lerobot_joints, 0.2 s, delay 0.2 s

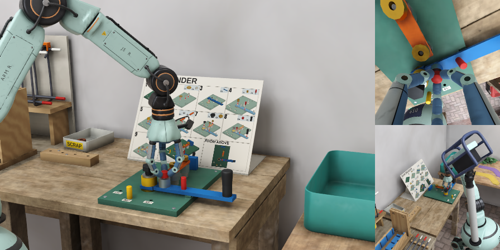R joints 44 18 106 9 48 96, 322 -320 59, -1 -1 -100, -82 -57 1, 16, tips 0 -16 146, 12 7 146, -16 8 146. Torso joints 164. Base. Camera -929 -970 570, 88 41 -26, 42 -91 -2
{"j1.pos": 43.7, "j2.pos": 18.1, "j3.pos": 105.8, "j4.pos": 9.4, "j5.pos": 48.4, "j6.pos": 96.0, "grip.pos": 11, "thumb_x.pos": 0.0, "thumb_y.pos": -15.8, "thumb_z.pos": 145.7, "index_x.pos": 11.9, "index_y.pos": 6.9, "index_z.pos": 145.8, "middle_x.pos": -16.3, "middle_y.pos": 8.3, "middle_z.pos": 145.6, "t1.pos": 164.4, "forward.pos": 0.0, "left.pos": 0.0, "turn_left.pos": 0.0}

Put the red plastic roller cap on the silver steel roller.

{"j1.pos": 43.6, "j2.pos": 19.1, "j3.pos": 106.1, "j4.pos": 9.6, "j5.pos": 47.1, "j6.pos": 95.8, "grip.pos": 24, "thumb_x.pos": 0.0, "thumb_y.pos": 17.8, "thumb_z.pos": 121.2, "index_x.pos": -26.3, "index_y.pos": -16.1, "index_z.pos": 106.7, "middle_x.pos": 23.9, "middle_y.pos": -14.7, "middle_z.pos": 106.4, "t1.pos": 164.4, "forward.pos": 0.0, "left.pos": 0.1, "turn_left.pos": 0.0}
